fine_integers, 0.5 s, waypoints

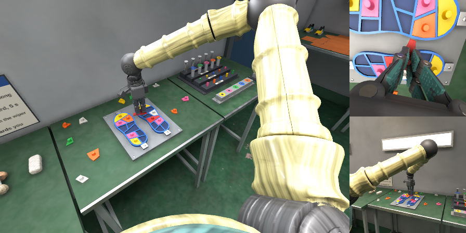R 739 -245 940, 0 0 -100, 99 -16 0, 7. Base. Camera 120 -46 1482, 61 -39 -69, -54 -84 0
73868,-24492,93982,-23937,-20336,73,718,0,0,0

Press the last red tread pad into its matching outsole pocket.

68927,-17366,93022,-20643,-23557,8,0,5,1,3
